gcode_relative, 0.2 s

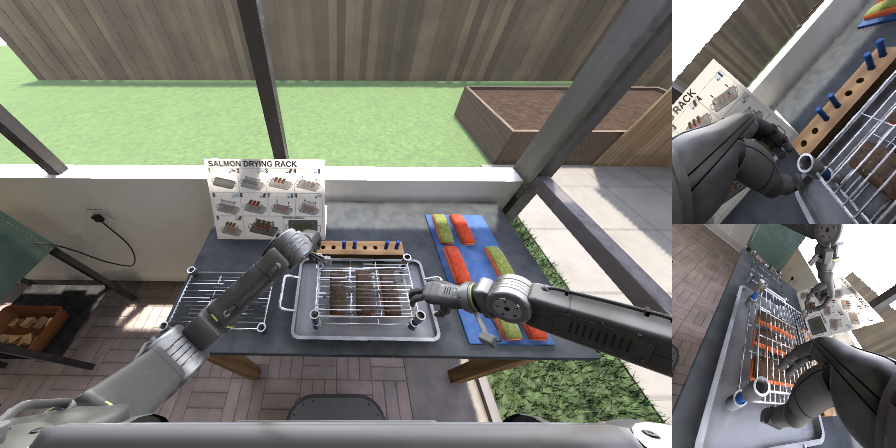R 349 -233 124, 5 4 -100, 49 87 6, 49, tips 12 9 105, 20 70 106, 5 71 105, -8 34 54, -18 33 49. L 520 64 127, 7 -1 -100, -98 18 -7, 27, tips 13 -20 105, 20 -59 105, 6 -59 105, -8 -33 55, -18 -34 49. Base. Head 0 49. Camera 131 -2 701, 66 0 -75, 0 -100 0

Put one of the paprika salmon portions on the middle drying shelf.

T1 G91 G1 X33.7 Y-23.0 Z5.2 A-1.6 B-3.9 C3.5 S63.8
T1 M100 (thumb) 0.0 -1.7 0.0
T1 M100 (index) 0.0 2.1 0.1
T1 M100 (middle) 0.0 1.5 0.1
T1 M100 (little) -0.1 -0.4 1.0
T2 G91 G1 X1.3 Y40.6 Z9.4 A0.0 B-3.0 C0.3 S26.8
